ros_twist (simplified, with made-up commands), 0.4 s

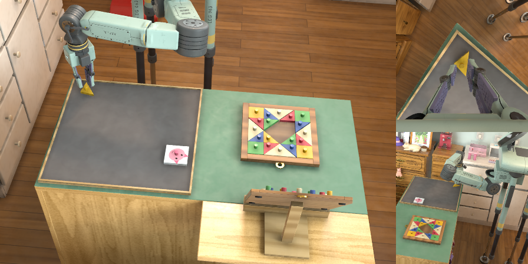R 511 -251 798, 0 0 -100, -62 78 0, 24. Base. Camera 1782 208 2022, -66 -4 -75, -9 100 3

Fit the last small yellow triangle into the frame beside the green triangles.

twist: {linear: {x: 0.000, y: 0.000, z: -0.018}, angular: {x: 0.00, y: 0.00, z: 0.00}}
gripper: {position: 0.024}
cmd_vel: {linear: {x: 0.000, y: 0.000}, angular: {z: 0.000}}
